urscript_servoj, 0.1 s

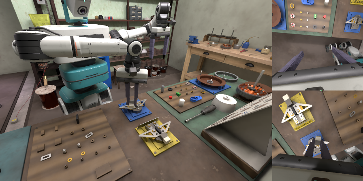R joints 101 3 -98 77 -77 86 -59, 461 42 80, -1 0 -100, -75 -67 1, 24. L joints 146 82 -113 116 -69 115 -143, 316 401 219, 0 0 -100, 0 -100 0, 128. Torso joints 334. Base. Camera 832 -282 444, -62 59 -52, 68 74 2
servoj([1.7678, 0.0537, -1.7039, 1.3426, -1.3434, 1.5017, -1.0338]) # right
rq_move(207) # right
servoj([2.5407, 1.4388, -1.9750, 2.0225, -1.1996, 2.0149, -2.4991]) # left
rq_move(0) # left
set_torso([0.334])
set_base([0.000, 0.000, 0.0000])

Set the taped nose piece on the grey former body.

servoj([1.7283, -0.0345, -1.6882, 1.2223, -1.3847, 1.5088, -1.4516]) # right
rq_move(255) # right
servoj([2.5410, 1.4393, -1.9748, 2.0228, -1.1984, 2.0148, -2.4986]) # left
set_base([0.000, 0.000, -0.0001])
